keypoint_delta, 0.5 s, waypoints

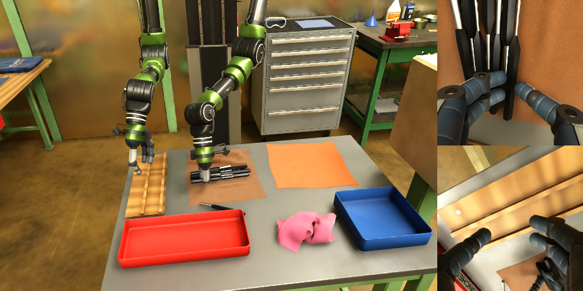R -269 608 845, 1 100 0, 25 0 97, 44, tips 0 -31 146, 12 30 147, -12 30 147. L -71 687 866, -2 98 20, 12 20 -97, 9, tips 0 13 145, 12 -12 147, -12 -12 147. Base. Camera 1560, -2 54 84, 100 4 0

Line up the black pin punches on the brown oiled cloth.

R500500500499500496501500504t500500500i500500500m500500500 L500500500501501494499499506t500502500i500497500m500497500 B500500500
